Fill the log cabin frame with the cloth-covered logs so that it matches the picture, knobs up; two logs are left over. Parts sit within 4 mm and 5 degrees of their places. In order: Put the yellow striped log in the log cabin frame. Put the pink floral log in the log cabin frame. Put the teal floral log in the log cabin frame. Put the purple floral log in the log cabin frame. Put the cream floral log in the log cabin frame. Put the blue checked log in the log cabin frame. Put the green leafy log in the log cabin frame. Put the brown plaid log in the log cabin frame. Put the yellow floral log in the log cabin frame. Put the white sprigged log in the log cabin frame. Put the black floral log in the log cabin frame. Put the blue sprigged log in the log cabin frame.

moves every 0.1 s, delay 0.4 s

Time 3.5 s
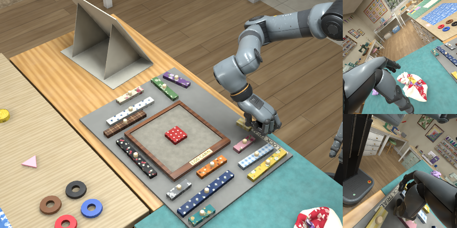C545 R566769502506600496584493446010t517527608i526564609m506544574r487540566e572742593 L600707439500600500557500582096t517513622i529394623m506393625r482393621e695674422

R476498527500499500500
R481500521500499501500
R490500511
hold
hold
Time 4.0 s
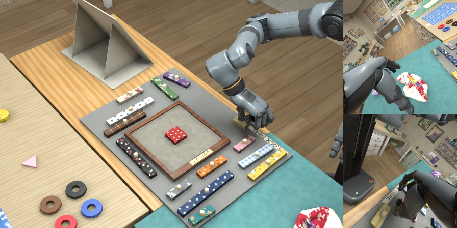C545 R561768508506600496585493447011t517527608i526566609m506544575r487540566e574741596 L600707439500600500557500582096t517513622i529394623m506393625r482393621e695675422

hold
hold
R497500504
R494500506
R494500506e499494503
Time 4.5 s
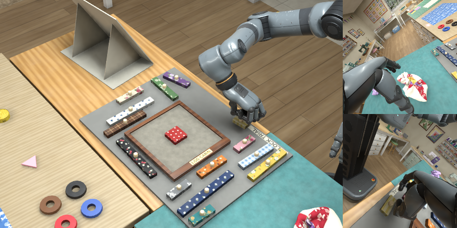C545 R556768513505600497585494448011t517527608i526566609m506544575r487540566e575740598 L600707439500600500557500582096t517513622i529394623m506393625r482393621e695675422

R495501505e498491505
R497501503501500500500e498493503
hold
hold
hold
